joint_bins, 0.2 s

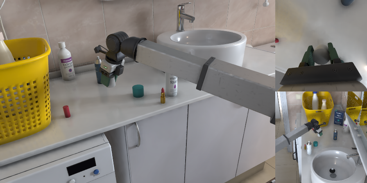R joints -32 102 198 218 1 -80 -1, 795 528 81, 32 21 -92, 54 -84 0, 40. Camera -31 768 441, 82 -37 -45, -44 -90 -6

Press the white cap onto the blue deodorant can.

132 132 142 141 128 123 128 84
